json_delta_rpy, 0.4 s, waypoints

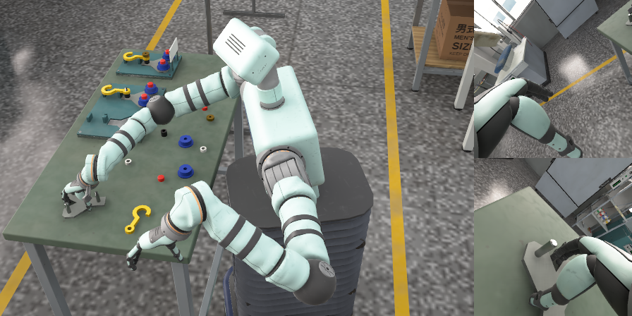R 662 -41 812, 1 0 -100, 90 -44 1, 60, tips 13 3 104, 18 72 105, 3 78 105. L 392 428 1088, 0 0 -100, -100 0 0, 81, tips 13 10 103, 18 -89 104, 3 -89 105. Base. Camera 289 1173 2022, -8 -75 -66, -99 12 -2

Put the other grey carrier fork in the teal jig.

{"right": {"position": {"x": -0.6, "y": 0.1, "z": -2.5}, "rotation": {"roll": 0.2, "pitch": 0.4, "yaw": -0.1}, "grip": 0.70, "thumb": {"thumb_x": 0.0, "thumb_y": 1.4, "thumb_z": 0.0}, "index": {"index_x": 0.0, "index_y": 1.7, "index_z": 0.0}, "middle": {"middle_x": 0.0, "middle_y": -6.5, "middle_z": -0.1}}, "left": {"position": {"x": 0.5, "y": 0.0, "z": 0.0}, "rotation": {"roll": 0.1, "pitch": 0.0, "yaw": 0.0}}, "base": {"forward": -0.1, "left": 0.1, "turn_left": 0.0}}
